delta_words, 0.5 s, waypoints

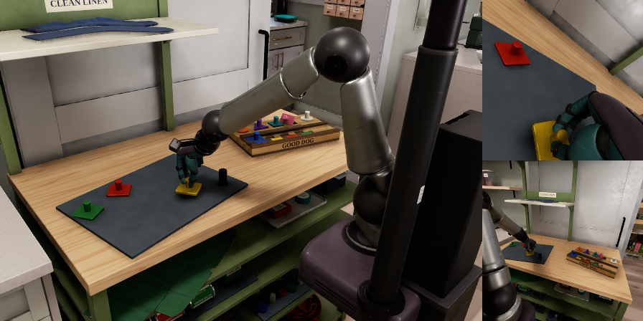R -135 575 1004, -2 100 3, -61 -4 79, 9, tips 15 35 124, 24 59 125, 6 59 125, -10 43 56, -22 42 51. Base. Camera 625, 1 45 89, 100 -2 0

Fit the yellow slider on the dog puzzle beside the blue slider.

R right 49 up 67 away 69 ccw 7 close 9t500506498i499498499m500496498r500500500l501499501
